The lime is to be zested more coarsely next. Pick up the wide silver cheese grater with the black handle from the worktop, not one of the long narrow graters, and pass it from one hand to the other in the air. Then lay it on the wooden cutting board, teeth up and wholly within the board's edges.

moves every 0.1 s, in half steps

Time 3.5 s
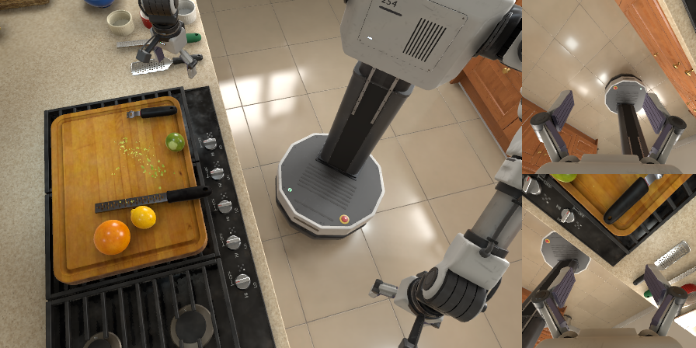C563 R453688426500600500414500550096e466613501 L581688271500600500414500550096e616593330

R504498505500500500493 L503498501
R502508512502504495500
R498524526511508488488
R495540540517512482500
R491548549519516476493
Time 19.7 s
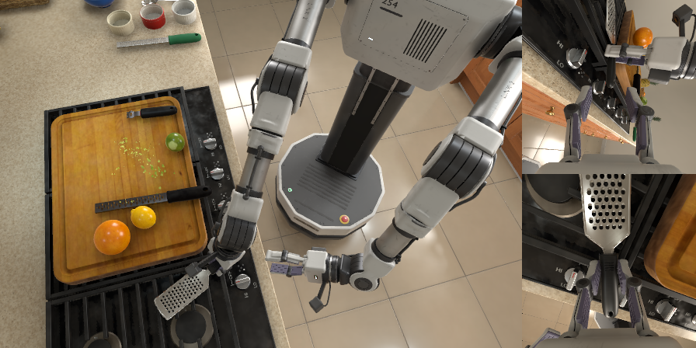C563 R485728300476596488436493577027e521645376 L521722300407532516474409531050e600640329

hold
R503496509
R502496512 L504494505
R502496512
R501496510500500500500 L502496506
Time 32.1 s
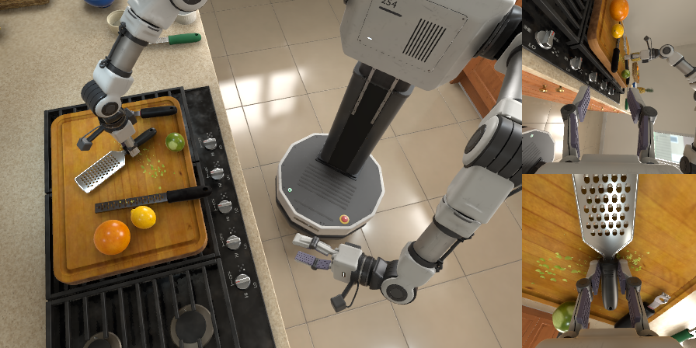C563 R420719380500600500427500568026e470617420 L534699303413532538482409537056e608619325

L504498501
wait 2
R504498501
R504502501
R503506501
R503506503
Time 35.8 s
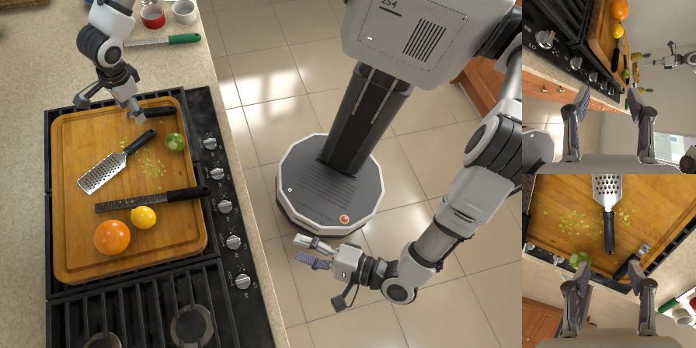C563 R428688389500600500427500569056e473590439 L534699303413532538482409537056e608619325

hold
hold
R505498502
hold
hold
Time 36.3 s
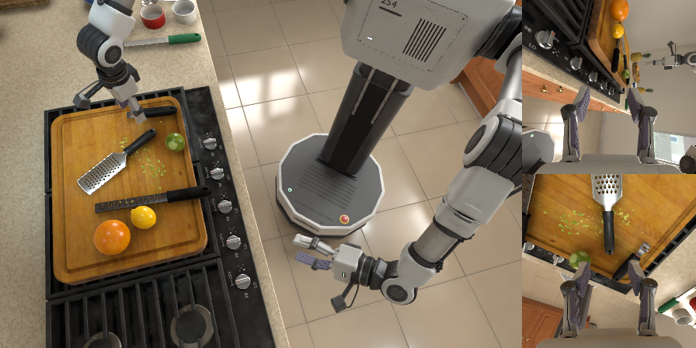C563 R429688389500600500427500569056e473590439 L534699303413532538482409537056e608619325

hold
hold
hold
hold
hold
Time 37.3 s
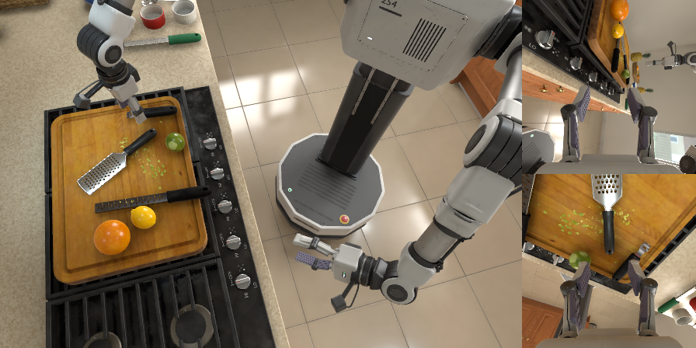C563 R429688389500600500427500569056e473590439 L534699303413532538482409537056e608619325

hold
hold
hold
hold
hold
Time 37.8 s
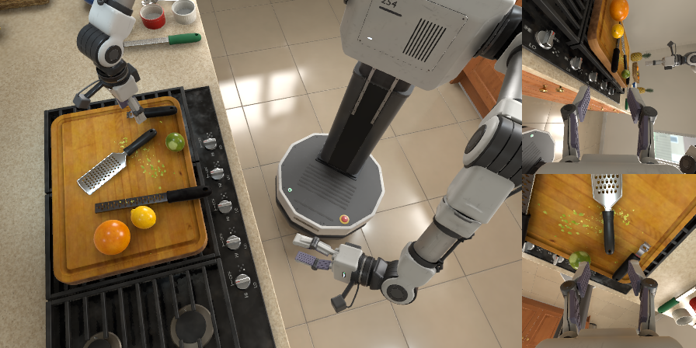C563 R429688389500600500427500569056e473590439 L534699303413532538482409537056e608619325

done
